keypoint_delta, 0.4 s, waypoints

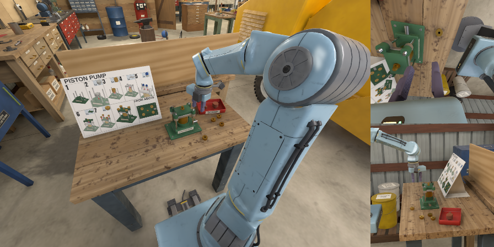R 71 381 498, 1 100 1, 68 0 -73, 38. Base. Camera 573, 0 69 73, 100 0 0

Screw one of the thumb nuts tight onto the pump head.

R543572478492500490508499509 B500500500
